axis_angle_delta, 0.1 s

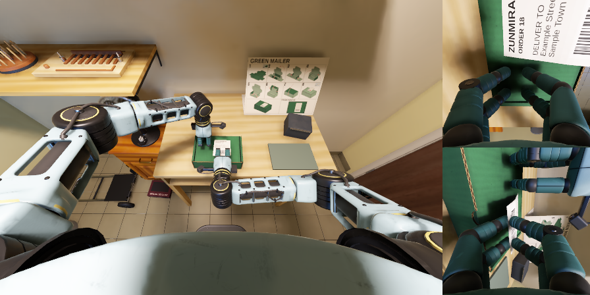R 436 -6 979, 89 -2 -45, 45 0 89, 0, tips 18 -13 128, 19 -2 125, -19 -1 125, -19 -12 128. L 516 73 950, 0 0 -100, -100 1 0, 15, tips 19 16 131, 19 -16 131, -19 -16 131, -19 16 131. Base. Head 0 58. Camera 122 0 1524, 53 0 -85, 0 -100 0

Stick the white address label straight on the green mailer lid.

right position: 0.6 0.0 1.0; rotation: 0.01 -1.00 0.03 7.4; thumb: 0.0 0.6 -0.2; index: 0.0 -0.9 -0.5; middle: 0.0 -0.8 -0.5; ring: 0.0 1.2 -0.5
left position: 0.0 0.0 -0.3; rotation: 0.25 0.97 0.07 0.3; gripper: 1.5; thumb: 0.0 0.1 0.0; index: 0.0 -0.1 0.0; middle: 0.0 0.1 0.0; ring: 0.0 0.0 0.0
base: 0.0 0.0 0.0
